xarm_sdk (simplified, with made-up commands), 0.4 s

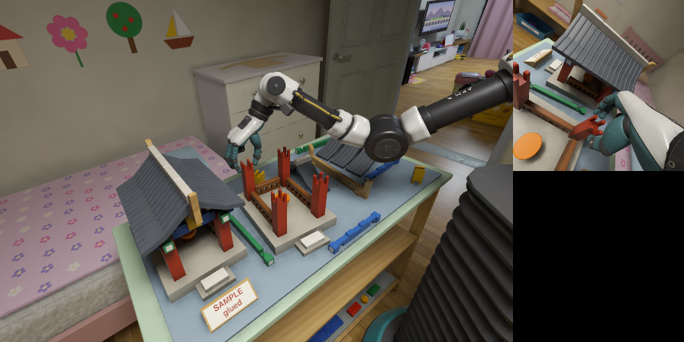R 650 -268 166, 0 1 -100, 84 54 1, 39, tips 15 20 124, 24 74 126, 7 74 125, -10 41 64, -22 40 57. Base. Camera 541 341 545, 11 -83 -55, -99 -8 -7
arm.set_servo_cartesian([649.6, -267.8, 165.9, 179.5, -0.4, 122.5])
arm.set_gripper_position(348)
arm.move_thumb(14.8, 19.6, 124.1)
arm.move_index(23.7, 74.1, 125.5)
arm.move_middle(6.6, 73.7, 125.1)
arm.move_ring(-9.9, 41.3, 63.7)
arm.move_little(-21.8, 39.8, 57.2)
base.move(0.0, 0.0, 0.0)

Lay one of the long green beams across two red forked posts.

arm.set_servo_cartesian([637.2, -287.5, 200.4, 179.3, 0.8, 117.9])
arm.set_gripper_position(258)
arm.move_thumb(14.8, 24.6, 124.1)
arm.move_index(23.7, 68.1, 125.5)
arm.move_middle(6.6, 68.7, 125.1)
arm.move_ring(-9.9, 40.9, 65.4)
arm.move_little(-20.8, 38.7, 60.0)
